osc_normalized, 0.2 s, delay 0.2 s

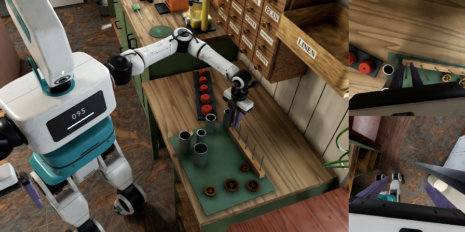R 300 -310 396, -1 0 -100, -22 -97 0, 128. L 366 588 83, -1 0 -100, 99 -11 -1, 22. Base. Camera 852 -265 1128, -49 48 -72, 71 70 -2

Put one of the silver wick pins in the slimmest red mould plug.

[0.000, 0.000, 0.000, 0.000, 0.000, 0.000, -1.00, -0.001, 0.000, -0.002, 0.000, 0.000, 0.000, 1.00, 0.000, 0.000, 0.000]
